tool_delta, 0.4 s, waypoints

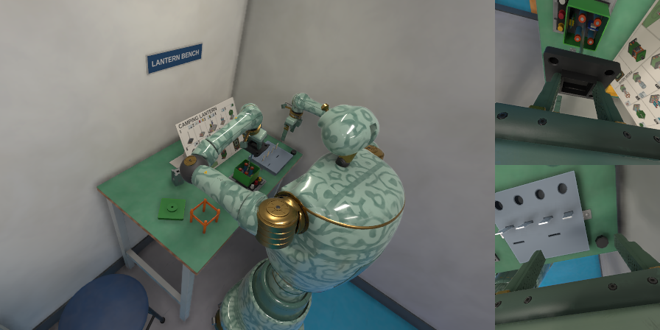R 390 779 1139, 0 100 0, 56 0 83, 106. L 166 671 866, 26 89 39, -82 -1 57, 49. Base. Camera 923, 14 67 73, 98 -20 0

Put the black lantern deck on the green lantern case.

R500499500 L538501577501499500494 B500500500
